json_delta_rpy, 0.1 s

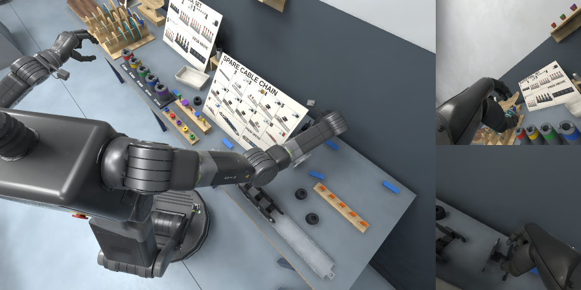R 433 -715 62, 15 21 -97, 80 -61 0, 21, tips 15 22 124, 16 72 126, 6 43 74, -10 41 66, -21 40 59. L 470 198 330, 68 -19 -71, -68 19 -71, 41, tips 15 -19 124, 24 -75 125, 6 -74 125, -10 -40 66, -22 -39 59. Base. Camera -117 -401 817, 45 11 -88, 17 -99 -3

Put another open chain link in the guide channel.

{"right": {"position": {"x": -0.4, "y": 0.5, "z": -0.7}, "rotation": {"roll": 0.1, "pitch": 0.1, "yaw": 0.2}, "grip": 0.22}, "left": {"grip": 0.43}}
